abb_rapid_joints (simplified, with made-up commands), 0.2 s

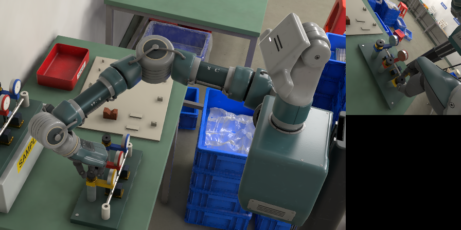R joints 95 1 -109 65 -62 109 25, 495 35 129, 0 0 -100, -80 -60 0, 11, tips 16 29 124, 15 64 125, 7 45 62, -10 43 56, -22 42 51. Torso joints 716. Base. Camera 115 884 1183, 16 -73 -67, -95 -29 10
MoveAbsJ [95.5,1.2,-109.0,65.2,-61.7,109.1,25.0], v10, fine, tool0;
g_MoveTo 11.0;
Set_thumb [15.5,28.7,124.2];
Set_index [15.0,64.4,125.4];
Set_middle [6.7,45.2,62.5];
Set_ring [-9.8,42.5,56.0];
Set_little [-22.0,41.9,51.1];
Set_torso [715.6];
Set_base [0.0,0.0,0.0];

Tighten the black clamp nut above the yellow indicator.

MoveAbsJ [94.0,5.8,-107.2,63.8,-52.9,102.8,45.4], v100, fine, tool0;
g_MoveTo 0.0;
Set_thumb [16.6,41.9,120.7];
Set_index [16.6,52.5,122.1];
Set_middle [6.6,45.2,62.4];
Set_ring [-9.9,42.4,56.0];
Set_little [-21.7,41.9,51.1];
Set_torso [716.6];
Set_base [-0.1,-0.1,0.0];
